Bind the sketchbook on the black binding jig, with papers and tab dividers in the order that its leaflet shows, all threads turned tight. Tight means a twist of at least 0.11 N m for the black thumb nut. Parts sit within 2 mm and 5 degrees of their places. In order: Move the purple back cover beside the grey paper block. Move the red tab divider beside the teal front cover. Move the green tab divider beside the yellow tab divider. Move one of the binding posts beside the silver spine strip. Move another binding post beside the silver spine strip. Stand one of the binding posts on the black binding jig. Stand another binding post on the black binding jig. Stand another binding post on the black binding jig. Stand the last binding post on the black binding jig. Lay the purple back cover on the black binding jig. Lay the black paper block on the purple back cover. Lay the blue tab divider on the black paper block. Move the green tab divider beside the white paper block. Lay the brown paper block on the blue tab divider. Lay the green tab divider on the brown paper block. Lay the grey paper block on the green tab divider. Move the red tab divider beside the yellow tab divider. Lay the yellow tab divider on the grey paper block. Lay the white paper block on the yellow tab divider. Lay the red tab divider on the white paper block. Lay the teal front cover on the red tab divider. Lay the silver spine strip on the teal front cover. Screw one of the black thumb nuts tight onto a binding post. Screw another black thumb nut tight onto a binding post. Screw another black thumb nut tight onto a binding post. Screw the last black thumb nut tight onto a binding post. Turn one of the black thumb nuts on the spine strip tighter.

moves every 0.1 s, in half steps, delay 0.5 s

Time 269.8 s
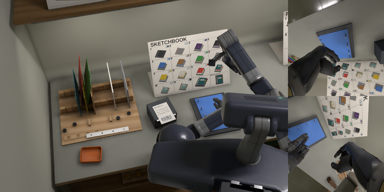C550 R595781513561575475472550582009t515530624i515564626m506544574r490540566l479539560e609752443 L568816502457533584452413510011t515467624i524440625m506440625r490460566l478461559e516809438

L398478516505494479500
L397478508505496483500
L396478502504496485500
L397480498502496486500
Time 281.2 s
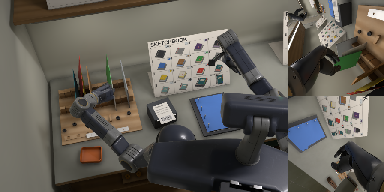C550 R595781514561575475472550582009t515530624i515564626m506544574r490540566l479539560e609752443 L436804511481547586402494482012t515467624i524440625m506440625r490460566l478461559e473803422

hold
hold
L502498498
hold
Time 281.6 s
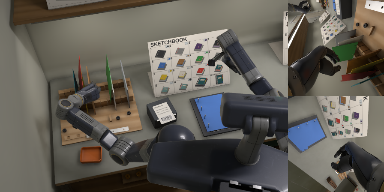C550 R595781514561575475472550582009t515530624i515564626m506544574r490540566l479539560e610752443 L424804514482547586402500479012t515467624i524440625m506440625r490460566l478461559e466795425

hold
hold
L503506496
L503518496
L500528498
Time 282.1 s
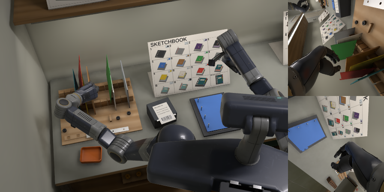C550 R595781513561575475472550582009t515530624i515564626m506544574r490540566l479539560e610752443 L423804515481547586402500479012t515467624i524440625m506440625r490460566l478461559e466794426

L500534498
L502536498
L502536498
L503530496
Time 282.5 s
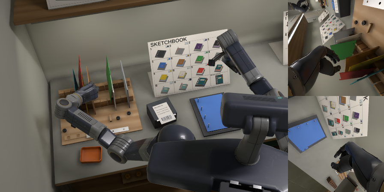C550 R595781514561575475472550582009t515530624i515564626m506544574r490540566l479539560e610752443 L423807515481547586402500479012t515467624i524440625m506440625r490460566l478461559e466795425

L503522496
hold
L502500498
hold
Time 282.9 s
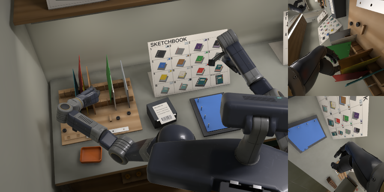C550 R595781514561575475472550582009t515530624i515564626m506544574r490540566l479539560e610752443 L423815515481547586402500479012t515467624i524440625m506440625r490460566l478461559e467796425

hold
Lt500495500i500504500m500505500
hold
Lt500495500i500505500m500505500
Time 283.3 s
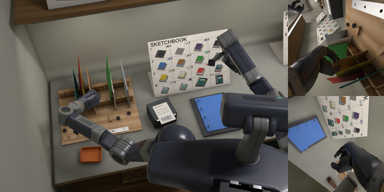C550 R595781514561575475472550582009t515530624i515564626m506544574r490540566l479539560e610752443 L423818515481547586402500479012t515467624i524440625m506440625r490460566l478461559e468797425

Lt500495500i500505500m500506500
Lt500499500i500505500m500501500
Lt500493498i499503499m500503498
Lt502481492i498507496m499508495r500500498l500499498
Lt503470485i497512493m499514492r500500497l501500497
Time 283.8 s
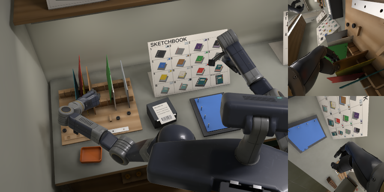C550 R595781514561575475472550582009t515530624i515564626m506544574r490540566l479539560e610752443 L423818515481547586402500479004t515463624i524444625m506444626r490460566l478461559e468797425

Lt504469484i497514493m499514492l501499497
Li496515494m498515492r500500497l501499498
Li496515494r500500497l501499498
Ll500500498
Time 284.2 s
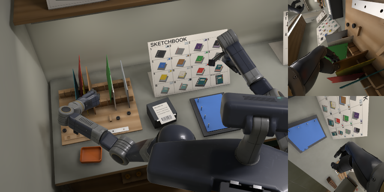C550 R595781514561575475472550582009t515530624i515564626m506544574r490540566l479539560e610752443 L423818515481547586402500479001t515461624i524445625m506446625r490460565l478461559e468797425

Lr500500497l500500498
hold
Lr500499497l500499498
L501490496
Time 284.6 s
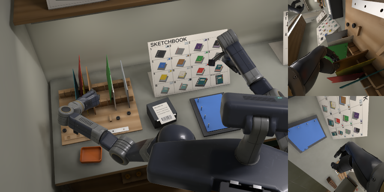C550 R595781514561575475472550582009t515530624i515564626m506544574r490540566l479539560e610752443 L423818515481547586402500479000t516460624i523446625m508446625r490460562l479460556e468797425

L501476496
L500452498r499499498l500499498
L503432496e488488500
L503414492
L504402488
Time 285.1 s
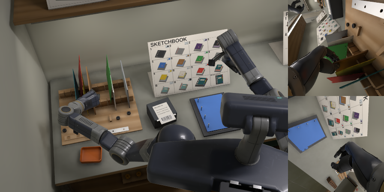C550 R595781514561575475472550582009t515530624i515564626m506544574r490540566l479539560e610752443 L423818515481547586402500479000t516460624i524446625m508446625r490459558l479459553e468796425

L504396485
L505394481
L505392481m497516490r500499500
L505392483
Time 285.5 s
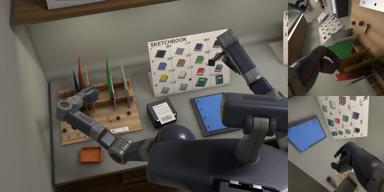C550 R595781514561575475472550582009t515530624i515564626m506544574r490540566l479539560e610752443 L423804514481548586402499479000t516460624i524446625m508446625r490458556l478458551e466794425

L507394481
L511394480
L536420479501500506500
L572464481502498512500e519532497
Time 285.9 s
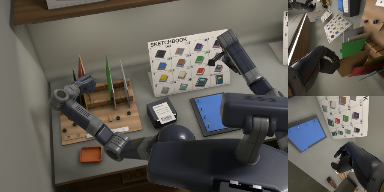C550 R595781514561575475472550582009t515530624i515564626m506544574r490540566l479539560e610752443 L423781511481548586402499479000t516459624i524446625m508445626r490458556l478458551e462789426

L598502483501498516500e536564490
L608518485501498518500
L607524487501498518500
L605524486501500518500
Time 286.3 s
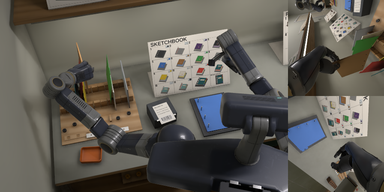C550 R595781514561575475472550582009t515530624i515564626m506544574r490540566l479539560e610752443 L427760507480547586402498479000t516459624i524446625m509446625r490457556l478458551e458781429

L606524484501500518500
L606524484501498518500t504471486m496517490
L604526484501498518500
L604528484501498520500
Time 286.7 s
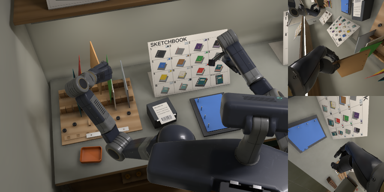C550 R595781514561575475472550582009t515530624i515564626m506544574r490540566l479539560e610752443 L449763504472543586404485476000t516459624i524446625m509446625r490457556l478458551e467795426

L604532484501498522500
L603534486502500525500m499515491
L601538486502500527500
L600542485502498527500
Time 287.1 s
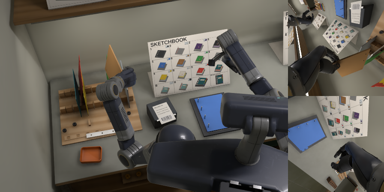C550 R595781514561575475472550582009t515530624i515564626m506544574r490540566l479539560e609752443 L471769501465538585408471475000t516460624i524446625m507446625r490457556l478458551e478806423

L600542485502496527500
L600542485502496529500
L598542483502496529500
L598542485502496529500
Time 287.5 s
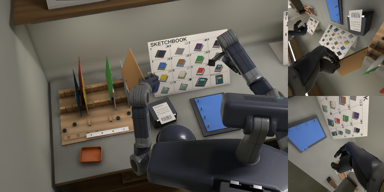C550 R595781514561575475472550582009t515530624i515564626m506544574r490540566l479539560e609752443 L493777498457531585415455473000t516460624i524446625m506446625r490457556l478458551e490814419

L598542485502498529500
L598542485502498529500
L596544485502496529500
L596544485502496529500
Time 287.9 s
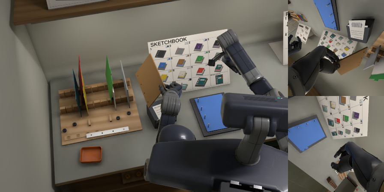C550 R595781514561575475472550582009t515530624i515564626m506544574r490540566l479539560e609752443 L515786496449520584427438470000t516460624i524446625m506447625r490457556l478458551e502820412

L595542487502496529500e519482560
L597542487502496529500
L597544487502498529500t503470485m499513493
L598544485502498529500
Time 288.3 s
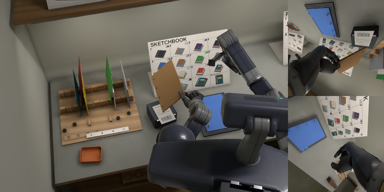C550 R595781513561575475472550582009t515530624i515564626m506544574r490540566l479539560e609752443 L536796493444508583443424469000t516460624i524446625m506447625r490457556l478458551e507821412

L596542485502496529500
L595542487502496527500t502469484m504510494
L593544488500498526500
L589544488500498524500
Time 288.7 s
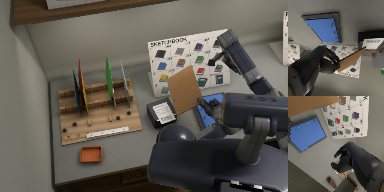C550 R595781514561575475472550582009t515530624i515564626m506544574r490540566l479539560e609752443 L558805490442495581461414467000t516461624i524446625m504447624r490457556l478458551e514816425

L574540492501498518500
L555536497500500510500m498513493
L536530502
L526524504498502502500
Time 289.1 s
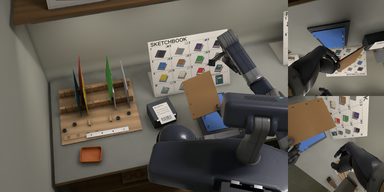C550 R595781514561575475472550582009t515530624i515564626m506544574r490540566l479539560e609752443 L579815487442481579482408465000t517461624i524446625m506447624r490457556l478458551e532809434

L516518503
hold
L500500498
Lt501469485m499512494
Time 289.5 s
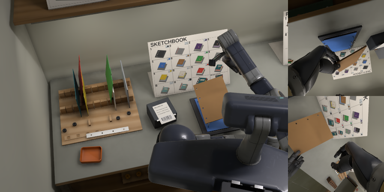C550 R595781513561575475472550582009t515530624i515564626m506544574r490540566l479539560e609752443 L592823486443475578491407464000t516461624i524446625m506447624r490457556l478458551e547804433

hold
hold
hold
L498500500
